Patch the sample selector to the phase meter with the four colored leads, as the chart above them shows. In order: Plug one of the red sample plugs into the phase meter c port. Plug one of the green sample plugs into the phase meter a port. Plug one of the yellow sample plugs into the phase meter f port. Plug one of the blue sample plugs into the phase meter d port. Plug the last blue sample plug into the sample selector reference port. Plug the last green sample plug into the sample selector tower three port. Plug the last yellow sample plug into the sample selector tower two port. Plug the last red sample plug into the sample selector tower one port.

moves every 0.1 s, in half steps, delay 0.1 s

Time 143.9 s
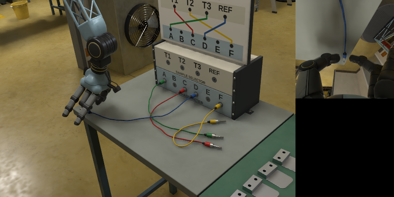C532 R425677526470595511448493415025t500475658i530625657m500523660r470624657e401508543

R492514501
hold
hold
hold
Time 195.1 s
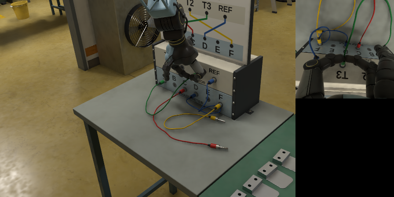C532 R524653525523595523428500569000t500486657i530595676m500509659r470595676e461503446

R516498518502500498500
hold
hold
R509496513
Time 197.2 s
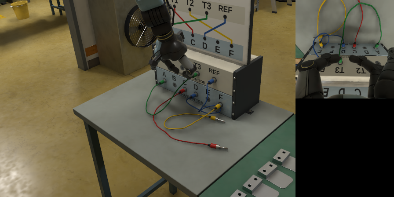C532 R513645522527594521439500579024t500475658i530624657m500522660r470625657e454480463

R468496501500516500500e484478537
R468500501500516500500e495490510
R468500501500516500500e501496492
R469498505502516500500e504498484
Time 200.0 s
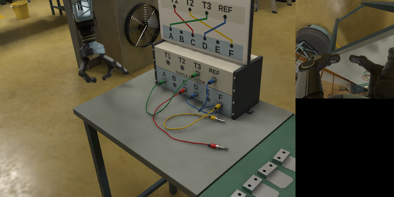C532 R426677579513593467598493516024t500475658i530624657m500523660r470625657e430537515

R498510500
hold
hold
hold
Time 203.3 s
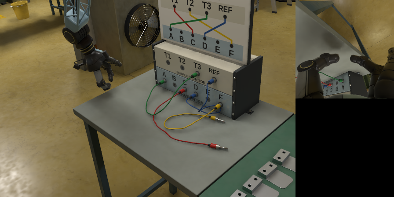C532 R440674571535594502516492598031t500472658i530624657m500526660r470625657e441516505

R530442463500544500500e523464466
R534440455500550502500
R539442450500554502500
R539448450498554502500
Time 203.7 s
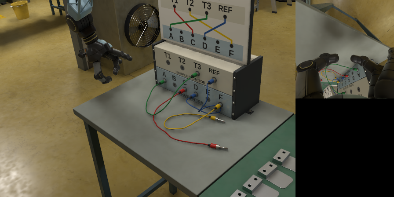C532 R447661561533594491550491586031t500472658i530624657m500526660r470625657e446508497

R539458450498552502500e522480456
R539466450498552502500e523490454
R541480446498554500500e518496462
R541496448500554500500e515504465
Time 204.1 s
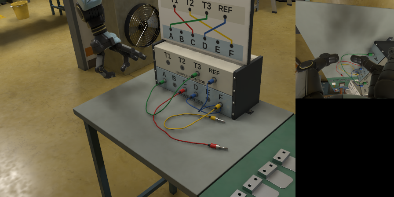C532 R455654550527594478580491560032t500472658i530624657m500526660r470625657e450504487

R539520450500552502500e515524467
R535544451500550502500e515548469
R530568459500542500500
R521582470500530500500e500568496
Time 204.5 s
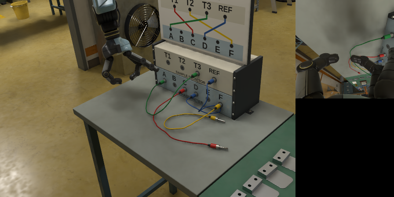C532 R463663539516594470596492527032t500472658i530624657m500526660r470625657e453513481

R510574481500514500500e498564500
R503556488500504498500e496544504
R501532494e498528502
R500514498e498510504
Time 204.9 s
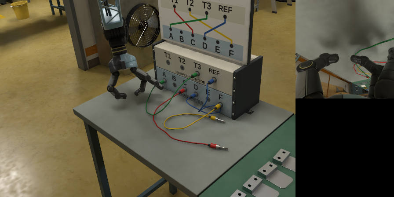C532 R464675536514594469598492520032t500472658i530624657m500526660r470625657e453524481

R500504500e500502500
hold
hold
hold
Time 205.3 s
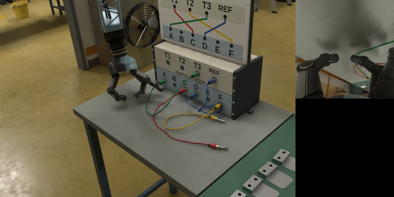C532 R464676536515594469598492520032t500472658i530624657m500526660r470625657e452524481

R498480498t500504500m500498500
R494460495t500503500m500499500
R489438493498494500500t500504499i500498502m500496498r500498502e507444489
R479424490494484499500t500501500i500501500m500499500r500500501e507434493
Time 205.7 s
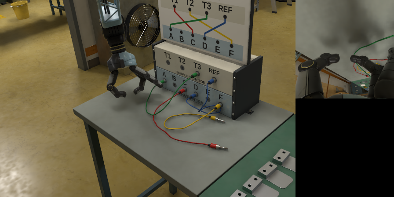C532 R463668535515594469597491522027t500474658i530624657m500525660r470625657e454517480

R467412487490472499500m500499500e500420500
R455412484488462497500t500502499i500497503m500495499r500497503e493414509
R449430485488456495500t500505497i500493506m500490496r500493506
R447454487490452497500t500499500i500500499m500500501r500501499
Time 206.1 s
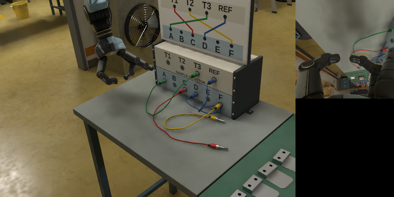C532 R454651532526591469587491548021t500476657i530622659m500520658r470622660e452499481

R447470491492452497500t500499501i500503497m500502502
R447482491496452500500i500505496e489466515
R447492491500452502500e493476505
R446498493502452502500m500501500e493482507
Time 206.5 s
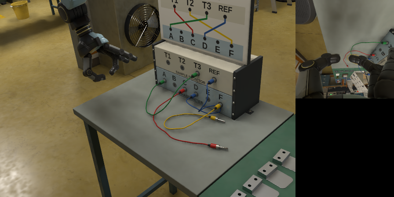C532 R443646531537590479564492576023t500475658i530625656m500522660r470624657e450490484

R446504493500452502500e493488511
R446508495500452504500e495494508
R446514495502452504500e497500506
R446516493502452504500e497506508
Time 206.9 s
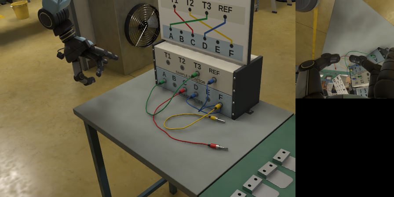C532 R431648530540591494533492594024t500475658i530625657m500522660r470625657e448489486

R448520493502452504500e499510506
R448524495502452504500e499516508
R450528495500450504500e499520510
R452530495500450504500
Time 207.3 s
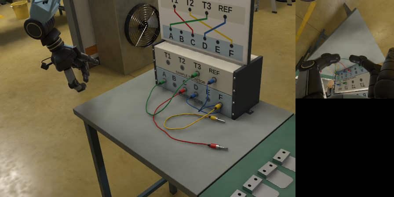C532 R420653529537592509496492600024t500475658i530625657m500523660r470625657e448492489

R452536493500452504500
R456540494500452504500
R462548494500452504500
R466556495500452504500
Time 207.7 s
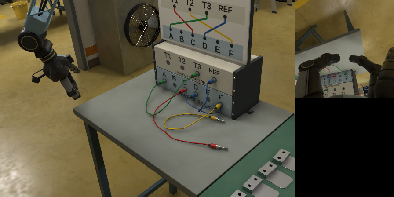C532 R410662528529593520461493592024t500475658i530625657m500523660r470625657e448499491

R474562496498456504500
R482564496498464504500
R492558497500476502500
R498548498500488502500e500542504
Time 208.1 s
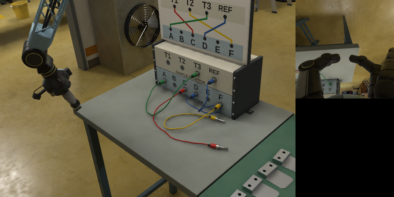C532 R406675528521594526438493578024t500475658i530625657m500523660r470625657e448510493

R500532498e498526504
R500514502e500512500
R498504500e500504500
hold
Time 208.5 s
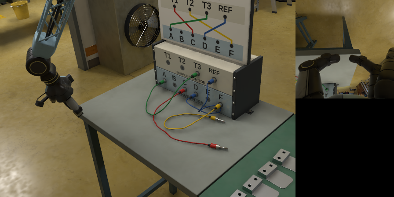C532 R406679528520594526436492577024t500475658i530625657m500523660r470625657e447513494

hold
hold
R511488495500506498500
R523478488502514498500
R540474478502524500500
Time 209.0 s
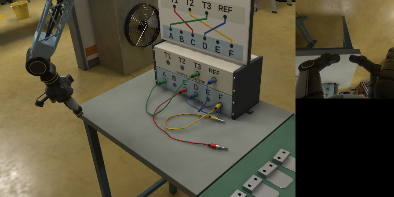C532 R408678527522594525439493579024t500475658i530625657m500523660r470625657e448512491

R560474466500532500500
R578474457500540500500e524466442
R589478452500542500500e522466440
R593484449500544500500
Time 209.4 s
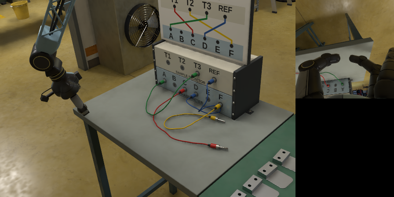C532 R421672519527594520461492592024t500475658i530625657m500523660r470625657e454505479

R593492451500544498500
R583510456500540498500
R570524465500534498500
R548534479500522500500
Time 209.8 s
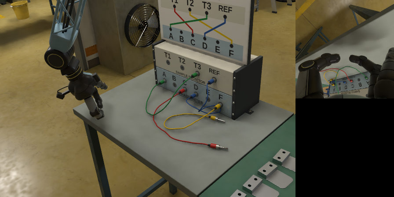C532 R441673509533594511491492599024t500475658i530625657m500523660r470625657e457505467

R529536489500510500500
R515524495500504498500
R504512498
hold
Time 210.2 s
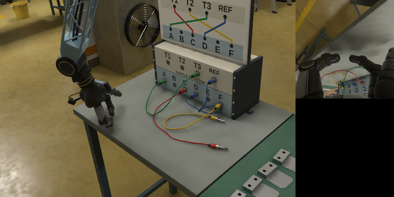C532 R446679507534594508499492600024t500475658i530625657m500523660r470625657e458510465

hold
hold
R502484502498492500500e497476512
R506468503498484500500e494456516
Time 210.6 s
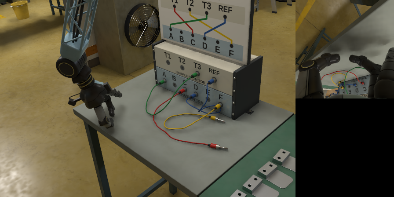C532 R447678507534594508497492600024t500475658i530625657m500523660r470625657e458508466

R514452505498476500500e493438511
R520440506496470500500e491422507
R525430508494462499500e485410513
R529424511494456499500e481406508
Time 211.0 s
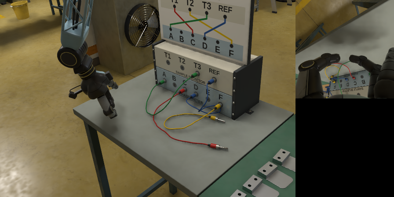C532 R451666508532594513474495597024t500475658i530625657m500523660r470625657e456492468

R529426511494454499500e485416485
R531434509494456497500e493432463
R529456507496458498500e498458462
R527478509498464498500e503482464
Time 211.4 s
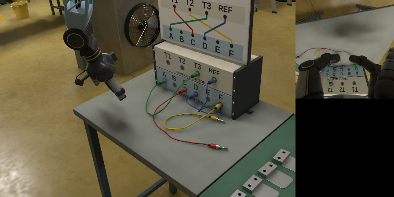C532 R457652510528594520444499583024t500475658i530625657m500523660r470625657e454477463

R521506512498474498500e509514473
R515524511498486500500e515534473
R510526505500494500500e514534475
R506512503e510522479
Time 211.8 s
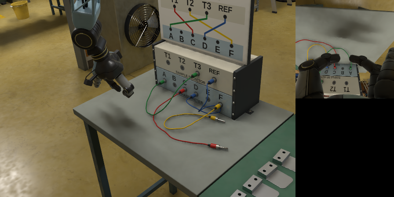C532 R460655513526594522433501574024t500475658i530625657m500523660r470625657e456482458

R500504500
hold
hold
hold
R496496504500508500500
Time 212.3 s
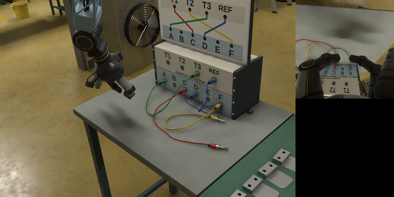C532 R460656513526594523433501574024t500475658i530625657m500523660r470625657e457483456

R491492509502516500500
R486492521502526500500
R481496528502534500500
R474500536502540498500
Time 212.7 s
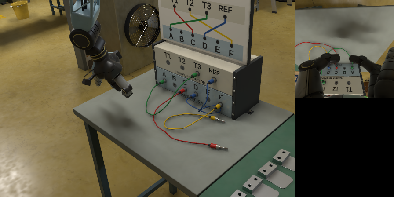C532 R458654516529594520445499583024t500475658i530625657m500523660r470625657e456484459

R468502543502546498500
R461504547502548498500
R461506550502548496500
R461508554502548496500
